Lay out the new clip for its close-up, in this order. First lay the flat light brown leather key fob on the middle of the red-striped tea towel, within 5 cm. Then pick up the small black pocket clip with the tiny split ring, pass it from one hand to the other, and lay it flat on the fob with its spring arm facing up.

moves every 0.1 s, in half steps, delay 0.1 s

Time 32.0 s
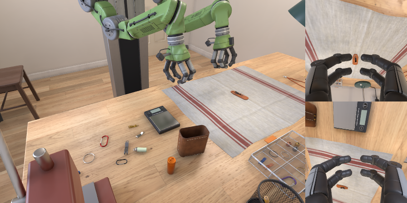C536 R523586399515598485441521578019t518482631i518517631m482517631r482482631e455547453 L582588436521594473579500561018t518517631i518483631m482483630r482517631e524554510

hold
hold
hold
hold
hold
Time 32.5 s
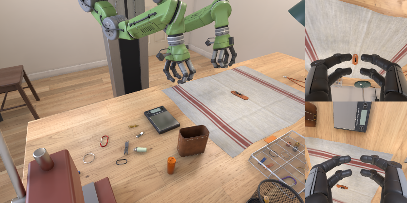C536 R523586399515598485441521578019t518482631i518517631m482517631r482482631e455547453 L582588436521594472579500561018t518517631i518483631m482483630r482517631e524555511

hold
hold
hold
hold
hold
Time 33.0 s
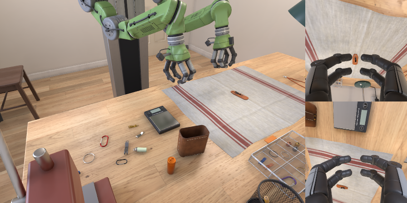C536 R523586399515598485441521578019t518482631i518517631m482517631r482482631e455547453 L582588436521594472579500561018t518517631i518483631m482483630r482517631e524555511

done
